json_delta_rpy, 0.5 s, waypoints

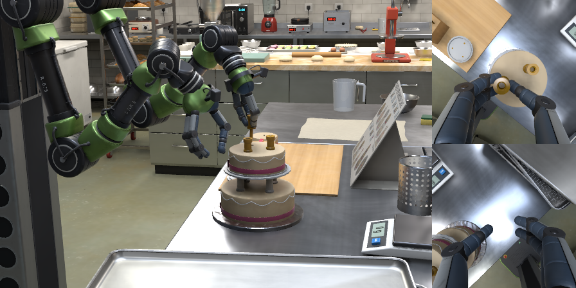R 520 -252 254, 26 -22 -94, -65 -76 0, 36, tips 0 -27 145, 12 26 147, -12 26 146. L 567 27 258, 20 20 -96, 57 -82 -5, 8, tips 0 13 145, 12 -13 147, -12 -11 146. Base. Camera 849 -1681 656, -21 94 -26, 98 21 -2

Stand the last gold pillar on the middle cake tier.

{"right": {"position": {"x": -0.1, "y": 0.6, "z": 0.2}, "thumb": {"thumb_x": 0.0, "thumb_y": -0.1, "thumb_z": 0.0}, "index": {"index_x": 0.0, "index_y": 0.3, "index_z": 0.1}, "middle": {"middle_x": 0.0, "middle_y": 0.1, "middle_z": 0.4}}, "left": {"position": {"x": 0.4, "y": -0.7, "z": -3.6}, "rotation": {"roll": -0.3, "pitch": -0.1, "yaw": -0.1}, "grip": 0.00, "thumb": {"thumb_x": 0.0, "thumb_y": -8.7, "thumb_z": -2.9}, "index": {"index_x": 0.0, "index_y": 9.3, "index_z": -3.4}, "middle": {"middle_x": 0.0, "middle_y": 5.6, "middle_z": -2.0}}, "base": {"forward": 0.0, "left": 0.1, "turn_left": 0.0}}
